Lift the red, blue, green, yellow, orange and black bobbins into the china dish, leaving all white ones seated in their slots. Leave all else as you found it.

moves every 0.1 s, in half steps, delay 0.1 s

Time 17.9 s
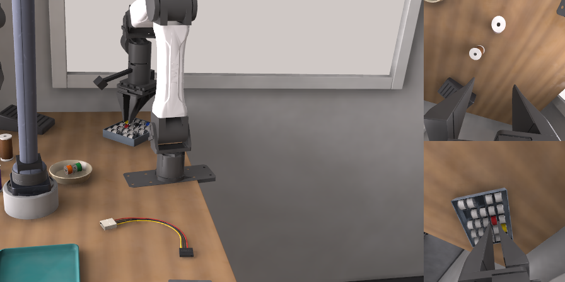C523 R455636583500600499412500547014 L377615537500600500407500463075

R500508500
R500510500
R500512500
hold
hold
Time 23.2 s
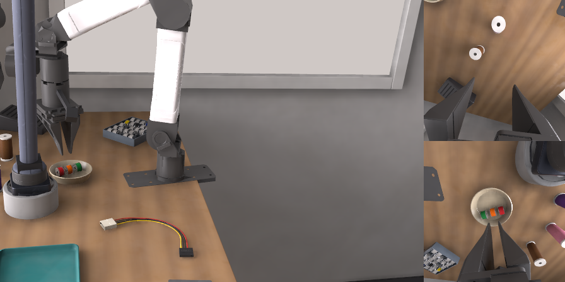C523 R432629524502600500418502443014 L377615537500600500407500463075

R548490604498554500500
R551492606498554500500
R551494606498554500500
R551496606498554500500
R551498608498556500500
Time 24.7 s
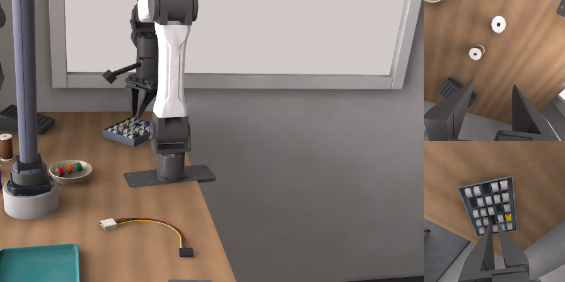C523 R460632585500600497412502547014 L377615537500600500407500463075

R505512503
hold
hold
hold
R502508502
R502514502
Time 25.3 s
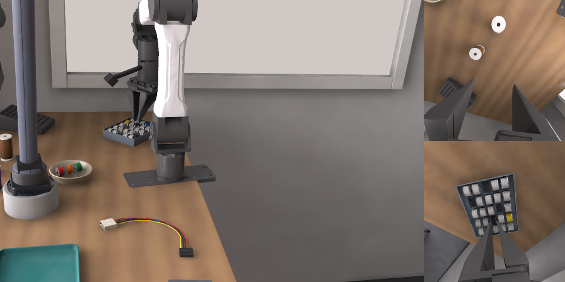C523 R461634586501600497412502547014 L377615537500600500407500463075

R502514502
R500512502
R500510500
R500508500
R502510500
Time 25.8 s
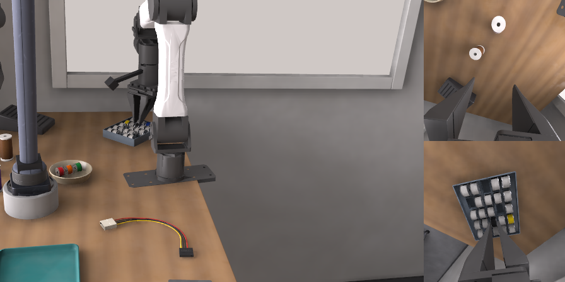C523 R461637586500600498412502547014 L377615537500600500407500463075

R500512500
hold
hold
hold
R500502500500500500497
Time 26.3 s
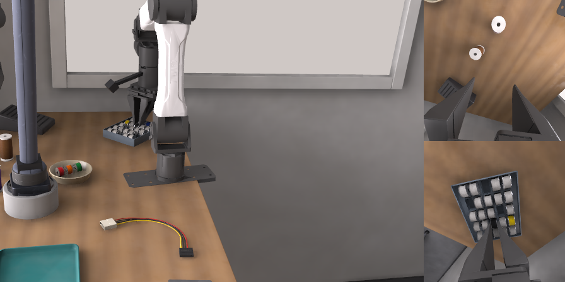C523 R461638586500600498412502547014 L377615537500600500407500463075

hold
R500502500500500500497
hold
R500500500
R500490500
R500478498500498500500
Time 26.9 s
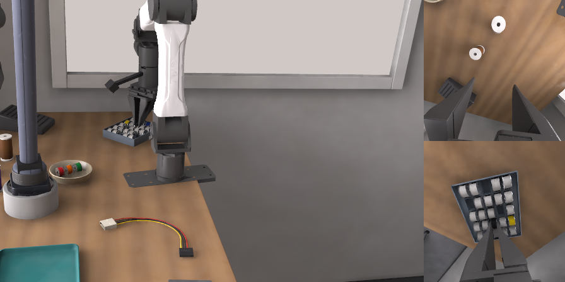C523 R461638586501600497412502547011 L377615537500600500407500463075

R498460492500496500500
R496448480500490502500
R488452449500474502500
R477464417500456500500
R469478392500444500500
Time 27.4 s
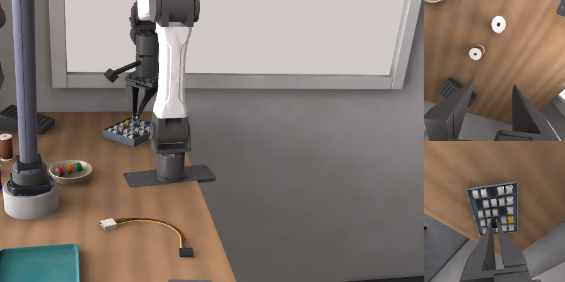C523 R459628578500600498406501533011 L377615537500600500407500463075

R467488382500440500500
R467494378500438500500
R467496378500438498500
R469498380502440498500
R469498380502440498500
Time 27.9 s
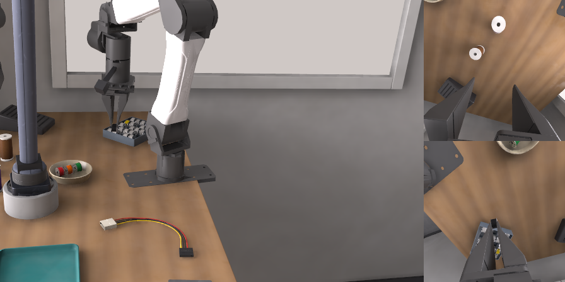C523 R451626553500600498401500489011 L377615537500600500407500463075

R470500384502442498500
R473504389500442498500
R475508397502446498500
R477512407502452498500
R479516429502464500500
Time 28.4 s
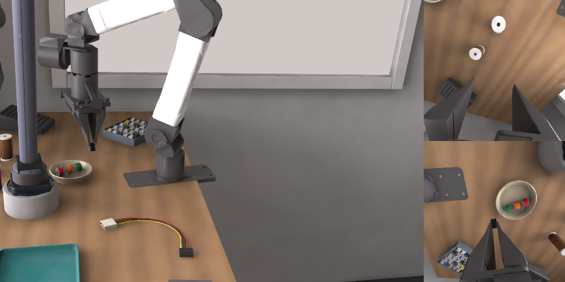C523 R443627527501600499417501445011 L377615537500600500407500463075

R486518452500476500500
R491514475500488500500
hold
hold
R500502498
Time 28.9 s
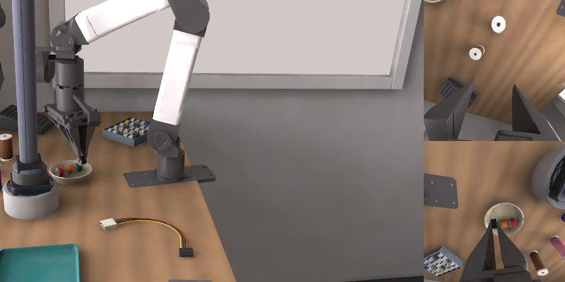C523 R440630519502600500426501433011 L377615537500600500407500463075

hold
R498504500
R498512500
R500522500
R500530502
R500530502
R500524502
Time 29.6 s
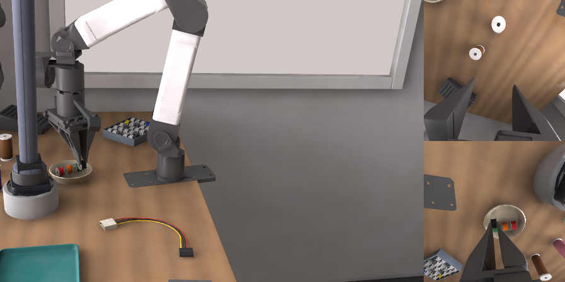C523 R441634519502600500426501433011 L377615537500600500407500463075

R500518502
hold
R500506500
hold
hold
R500502500500498500507
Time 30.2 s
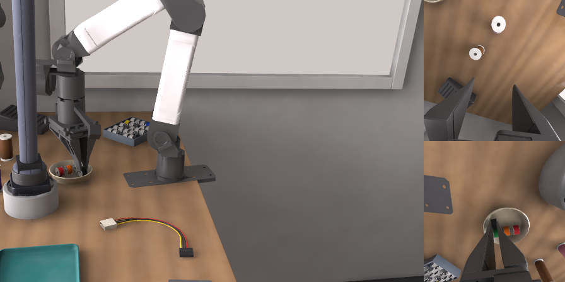C523 R441637519502600500425501433011 L377615537500600500407500463075

hold
hold
hold
R500494502
R500480502
R500466510500504500500
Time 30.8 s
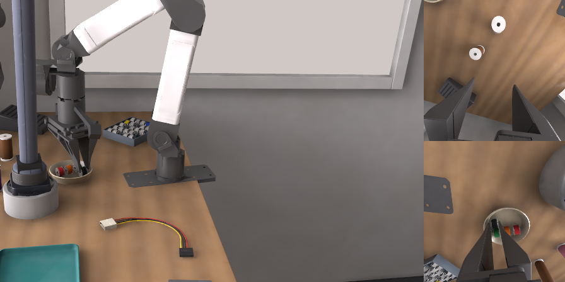C523 R441636519502600500426501433018 L377615537500600500407500463075

R503456526500512500500
R507456552500526500496
R512466579500540500500
R516476599500550500500
R519484610500554500500
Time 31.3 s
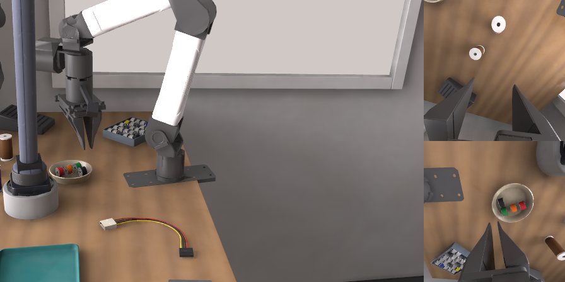C523 R442628530502600500414501449014 L377615537500600500407500463075

R522488614498556500500
R522492614498556500500
R524496614498556500500
R522498614498556500500
R522502614498554500500
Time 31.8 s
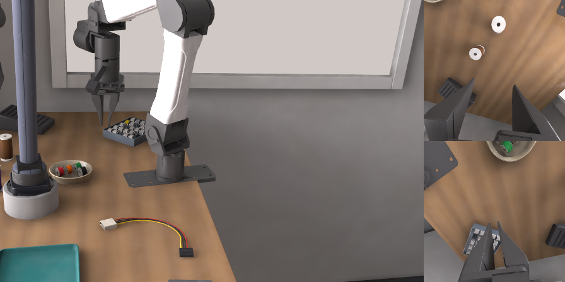C523 R447626559501600499400501498014 L377615537500600500407500463075

R522504614500554500500
R521506610500554500500
R518510605500554500500
R514518589500544502500
R508526568500532502500
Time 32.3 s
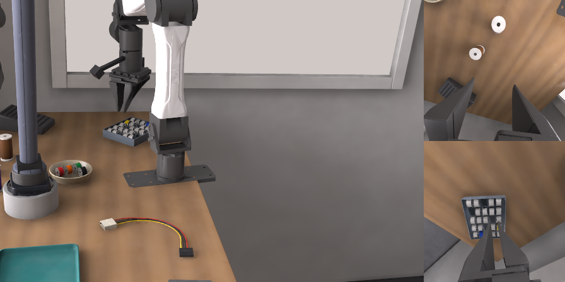C523 R452627582501600498407501536014 L377615537500600500407500463075

R505528544500520500500
R505524524
R506518511
R505516505500502502500
R505514503
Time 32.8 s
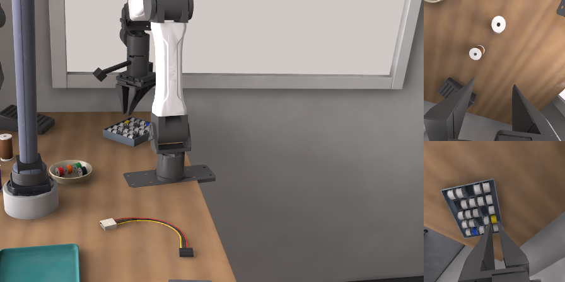C523 R454633590501600498412501547014 L377615537500600500407500463075

hold
hold
hold
R500508500498500500504
R500514500
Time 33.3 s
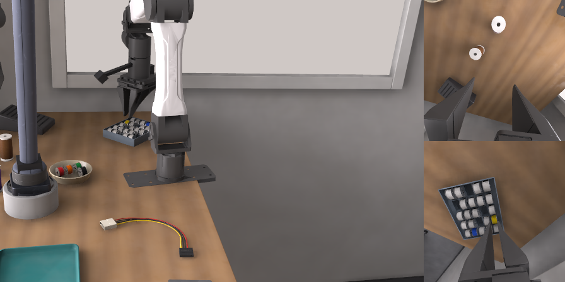C523 R454634590500600498412501547015 L377615537500600500407500463075

R500516500500500500496
R500512500
R500510500
R500510500
R500510502
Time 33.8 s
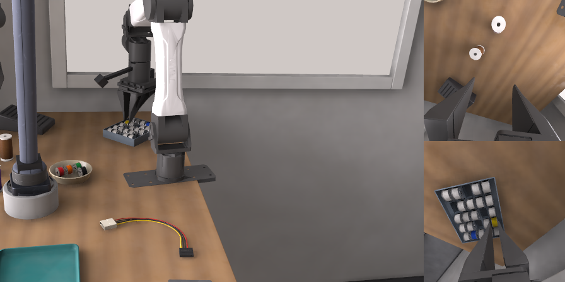C523 R454637590500600498412501548014 L377615537500600500407500463075

R500510502
R500510502
hold
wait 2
R500502500500498500497
hold
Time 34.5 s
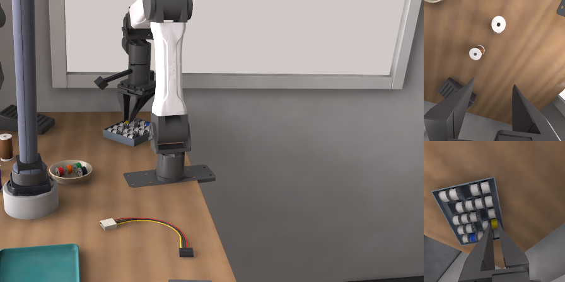C523 R454638590500600498412501548014 L377615537500600500407500463075

R500502502500500500497
hold
R500496500
R500486500
R500470498500498500500
R499456494500496500500
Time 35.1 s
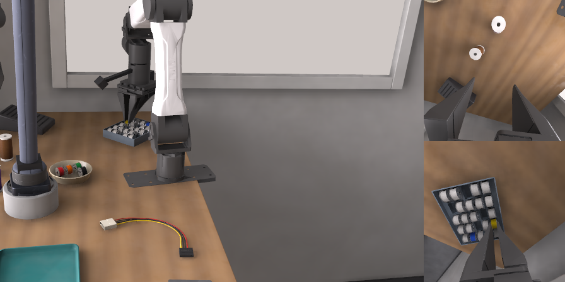C523 R454637590500600498412501547011 L377615537500600500407500463075

R496452472500486500500
R489460439500472500500
R483472410500458500500
R480482392500450500500
R478488386500446500500
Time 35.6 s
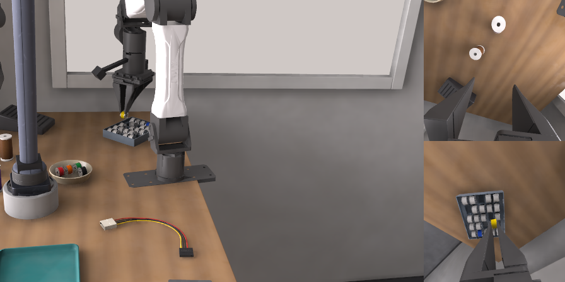C523 R452628580500600498406501533011 L377615537500600500407500463075

R478494384500446500500
R478496384500446498500
R478498386502448498500
R476498384502448498500
R474500385502448498500
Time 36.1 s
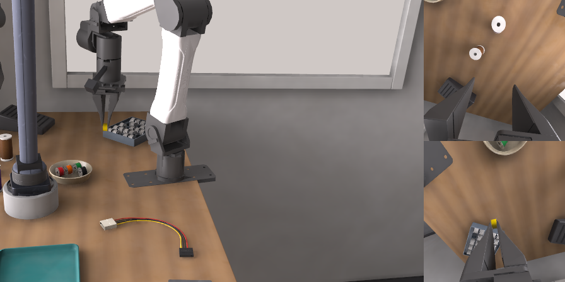C523 R445627554500600498400500490011 L377615537500600500407500463075

R475502389502448498500
R478502386500448498500
R482502391500450498500
R484504403502454498500
R486510423502464498500
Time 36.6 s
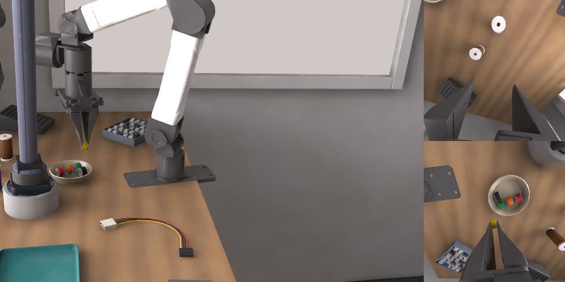C523 R439627528501600499414500449011 L377615537500600500407500463075

R489516445502474500500
R493516467500484500500
hold
R499504494
hold
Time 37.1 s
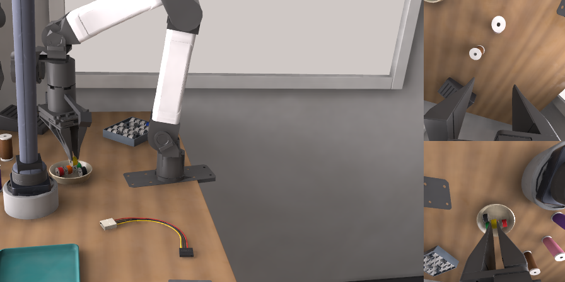C523 R437629516502600500426501433011 L377615537500600500407500463075

hold
R498514498
R497526496
R497532496
R500532498
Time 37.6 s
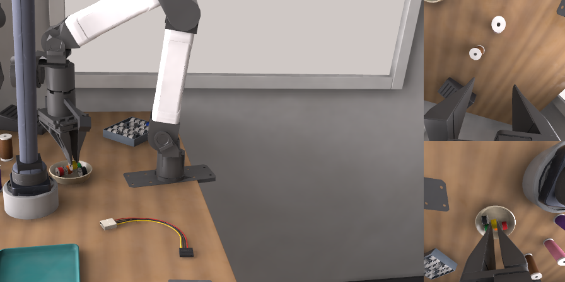C523 R437632515502600500426501433011 L377615537500600500407500463075

R500528500
R500520500
hold
hold
R500504500500500500507
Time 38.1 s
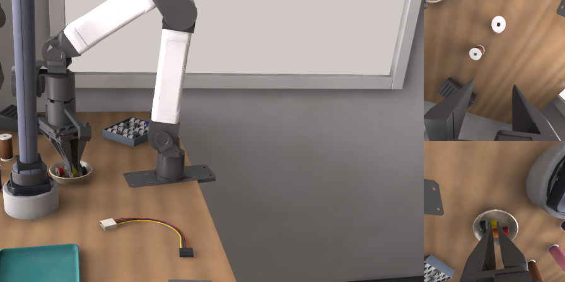C523 R437637515502600500426501433011 L377615537500600500407500463075

hold
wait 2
R498500498
R500488498
R500472502500502500500
R507458523500512500500
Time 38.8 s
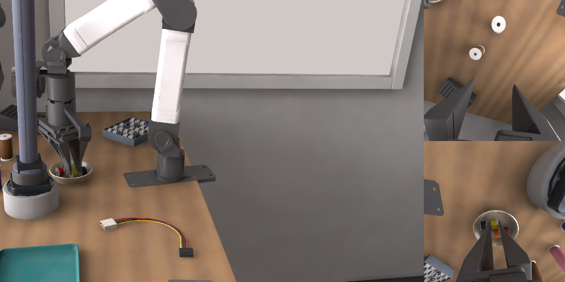C523 R437636515502600500426502433018 L377615537500600500407500463075

R518454547500524500496
R530460577500538500500
R539470598500548500500
R547482611500554500500
R552492612498554500500
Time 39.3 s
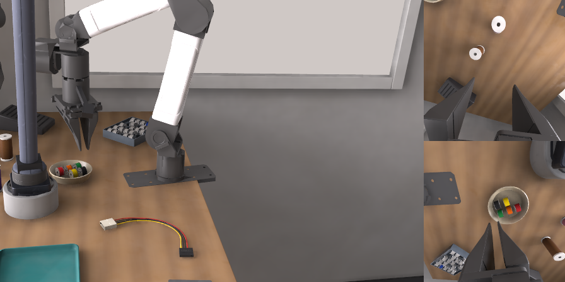C523 R441628528502600500413502451014 L377615537500600500407500463075

R551496608498552500500
R549496606498554500500
R547496609498554500500
R545498611498554500500
R545500611498552500500
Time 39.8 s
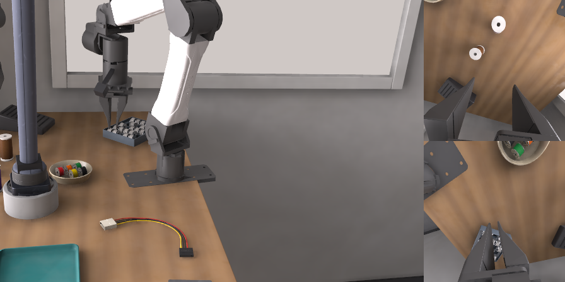C523 R453626557501600499400501499014 L377615537500600500407500463075

R544502613498552500500
R542508614498552500500
R536516607498548502500
R530524584500538502500
R522528559500526502500
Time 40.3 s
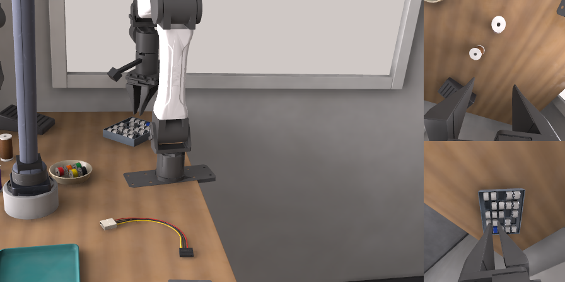C523 R463628581501600498407502536014 L377615537500600500407500463075

R517526533500516500500
R514522518
R510516508
R507514505
hold
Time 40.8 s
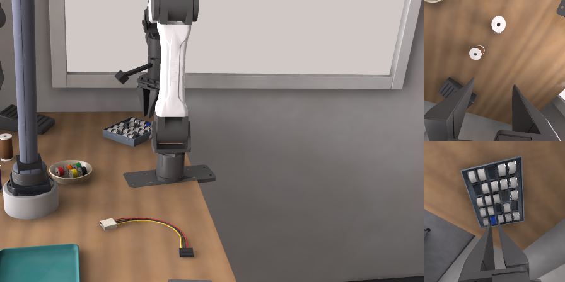C523 R467633588500600498412501547014 L377615537500600500407500463075

hold
hold
R502510500500498500504
R504516499
R502516500500500502496
